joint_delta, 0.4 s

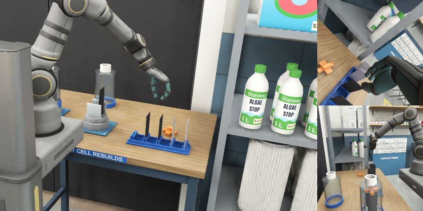R joints 53 16 19 112 -54 46 93, 371 -318 203, -1 0 -100, -2 -100 0, 14, tips 12 26 104, 18 52 105, 4 53 105. Torso joints 583. Base. Camera -861 -577 657, 91 19 -37, 24 -97 8

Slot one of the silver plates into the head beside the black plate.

R532602436437445406473499t500500500i500500500m500500500 B500500500
